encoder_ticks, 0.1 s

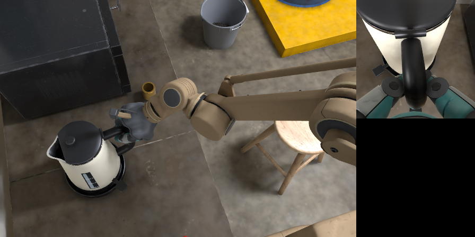R joints -38 59 140 40 61 56, 532 548 1025, 3 74 -67, 88 -34 -34, 34, tips 0 -8 118, 9 5 119, -56 32 120. Torso joints 251. Camera 139 506 1890, 41 -13 -90, -29 -96 0
1616,2723,3646,2507,2747,2690,34,0,-8,118,9,5,119,-56,32,120,251

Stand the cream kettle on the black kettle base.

1621,2731,3661,2533,2742,2677,19,4,8,105,-11,-11,97,-34,19,119,251
